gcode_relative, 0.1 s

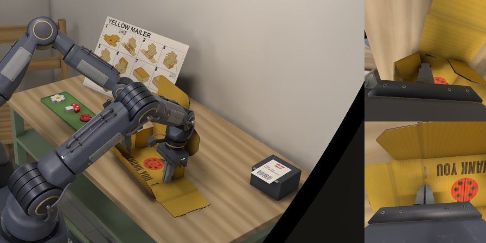R 537 -144 16, -17 2 -99, 9 100 0, 3. L 506 42 31, -1 -13 -99, 100 7 -2, 0. Base. Camera -441 -1342 1161, 56 65 -51, 78 -62 7

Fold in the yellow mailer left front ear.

T1 G91 G1 X0.0 Y0.0 Z0.0 A0.0 B0.0 C0.0 S0.0
T2 G91 G1 X8.3 Y4.1 Z-0.3 A0.4 B-0.4 C-1.9 S2.0
